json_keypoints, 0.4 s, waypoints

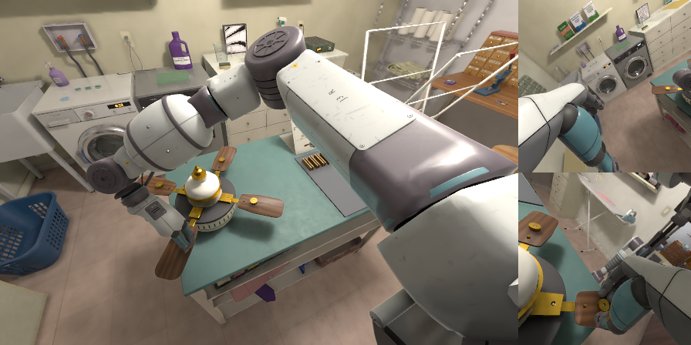R 497 70 123, -1 2 -100, -88 -47 1, 30, tips 21 33 153, 34 83 155, 9 83 155. L 455 477 558, 0 0 -100, -100 0 0, 119, tips 21 14 152, 30 -130 154, 6 -130 154. Base. Head -25 46. Camera 154 -34 682, 63 -29 -72, -42 -91 0
{"right": {"points": [498.4, 67.8, 242.9, 518.7, 81.3, 122.7, 474.5, 57.9, 123.0], "thumb": [20.9, 32.5, 153.4], "index": [33.6, 82.8, 154.7], "middle": [9.5, 83.2, 154.6]}, "left": {"points": [454.6, 476.7, 677.8, 385.4, 477.0, 557.6, 524.4, 476.9, 558.0], "thumb": [21.4, 13.5, 151.9], "index": [29.9, -129.6, 153.6], "middle": [5.8, -130.1, 154.5]}, "base": [0.0, 0.0, 0.000], "head": [-0.437, 0.804]}

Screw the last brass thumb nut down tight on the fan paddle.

{"right": {"points": [495.9, 69.5, 242.9, 513.1, 87.8, 122.9, 476.5, 53.1, 122.9], "thumb": [21.0, 32.3, 153.2], "index": [33.5, 83.0, 154.5], "middle": [9.5, 83.0, 154.5]}, "left": {"points": [455.1, 477.0, 677.3, 385.8, 477.0, 557.2, 524.8, 477.0, 557.4]}, "head": [-0.436, 0.804]}
